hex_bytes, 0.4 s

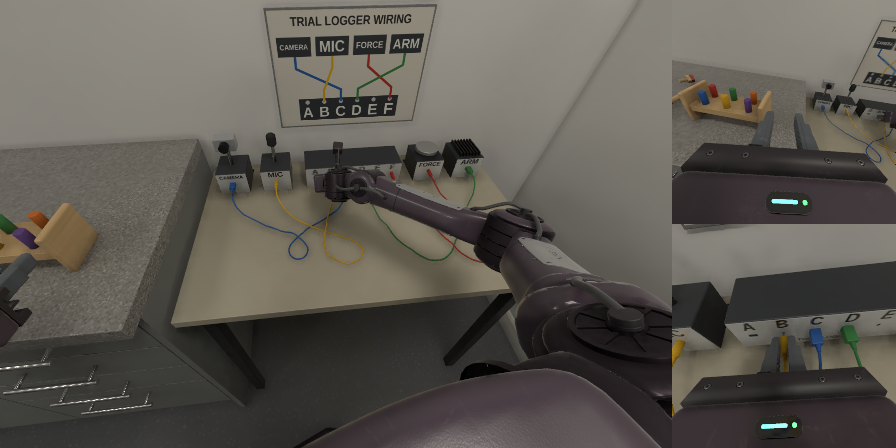R -11 544 673, -9 58 81, 99 1 11, 10. L -435 318 210, -24 23 94, 97 -1 25, 29. Base. Head -26 48. Camera 595, 0 74 67, 100 0 0

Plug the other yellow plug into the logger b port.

8007FB80A7E781280AFEE800800800800800800BC9800800800800800
